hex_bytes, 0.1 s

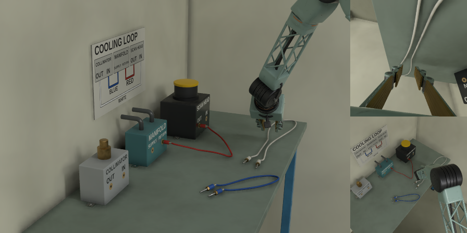R 392 708 2004, 22 64 74, -96 0 29, 44. Base. Camera 787, 0 32 95, 100 -1 0

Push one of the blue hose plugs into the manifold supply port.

85884577D73D80275DD6C800800800
